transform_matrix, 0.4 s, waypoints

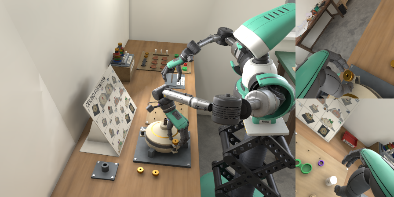R 448 -215 151, 0 1 -100, 100 1 0, 56, tips 15 11 124, 24 82 125, 7 82 126, -10 40 66, -21 39 60. L 410 273 107, 0 1 -100, 83 -55 -1, 35, tips 15 -22 124, 23 -72 125, 7 -71 125, -10 -40 66, -22 -39 60. Base. Camera 456 1283 926, 7 -85 -52, -99 -10 3
right matrix: -0.013 1.000 0.001 0.448 1.000 0.013 0.008 -0.215 0.008 0.001 -1.000 0.151; gripper: 0.056; thumb: 0.015 0.011 0.124; index: 0.024 0.082 0.125; middle: 0.007 0.082 0.126; ring: -0.010 0.040 0.066; little: -0.021 0.039 0.060
left matrix: 0.551 0.835 -0.002 0.410 0.834 -0.551 0.014 0.273 0.010 -0.010 -1.000 0.107; gripper: 0.035; thumb: 0.015 -0.022 0.124; index: 0.023 -0.072 0.125; middle: 0.007 -0.071 0.125; ring: -0.010 -0.040 0.066; little: -0.022 -0.039 0.060
base: 0.000 0.000 0.000

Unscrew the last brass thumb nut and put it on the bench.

right matrix: -0.012 1.000 0.000 0.448 1.000 0.012 0.008 -0.215 0.008 0.000 -1.000 0.150; ring: -0.010 0.041 0.066
left matrix: 0.569 0.822 0.002 0.411 0.822 -0.569 0.012 0.274 0.011 -0.005 -1.000 0.107; gripper: 0.030; thumb: 0.015 -0.025 0.124; index: 0.024 -0.069 0.125; middle: 0.007 -0.068 0.125; little: -0.021 -0.039 0.060
